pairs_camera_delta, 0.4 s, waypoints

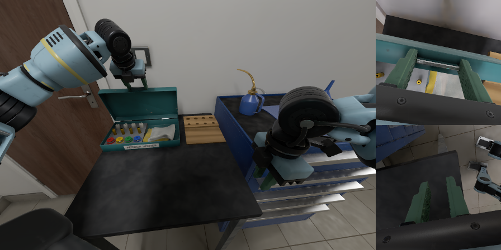R 197 146 333, 0 81 58, 10 58 -81, 24. L -220 -168 547, -5 37 93, 100 -5 8, 60. Base. Head 20 36. Camera 418, 0 -81 -58

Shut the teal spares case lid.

R: position x=+0 y=+0 z=+0 rotation rx=+0.4 ry=+0.2 rz=+0.2 | L: position x=+2 y=+27 z=-23 rotation rx=+2.6 ry=+0.0 rz=+0.0 grip=-3 | base forward=+0 left=+0 turn_left=+0.0
